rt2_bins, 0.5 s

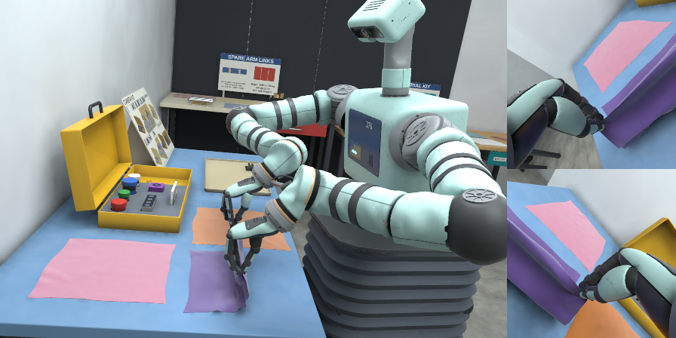R 416 40 91, 9 -1 -100, 99 -8 9, 0, tips 11 32 105, 18 40 105, 2 41 106. L 432 252 90, 9 -1 -100, -99 8 -9, 0, tips 12 -30 105, 16 -40 105, 5 -38 105. Base. Camera 566 955 488, -19 -94 -28, -98 17 11

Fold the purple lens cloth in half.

0 153 127 116 125 97 131 255 128 128 128 128 128 128 128 128 128 151 128 115 125 98 130 255 128 128 128 128 128 128 128 128 128 128 128 128
